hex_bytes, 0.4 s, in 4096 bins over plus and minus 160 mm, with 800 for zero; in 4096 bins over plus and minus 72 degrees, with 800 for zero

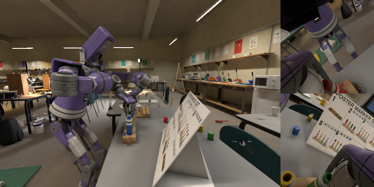R -67 237 731, 0 100 0, 89 0 -46, 15, tips 15 25 124, 16 66 125, 7 44 63, -10 43 56. L -73 237 891, 0 100 0, 100 0 -6, 15, tips 16 -26 124, 15 -66 125, 6 -45 63, -10 -43 56. Base. Camera 1181, 0 15 99, 100 1 0

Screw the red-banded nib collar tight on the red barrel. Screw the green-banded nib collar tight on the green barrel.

80380280B8077FC543CF07EB74E8237EC8B282B8008008008007ED7FF8007FC800802803558CF67FC8B98287FA74982D80080080080080D800800800800
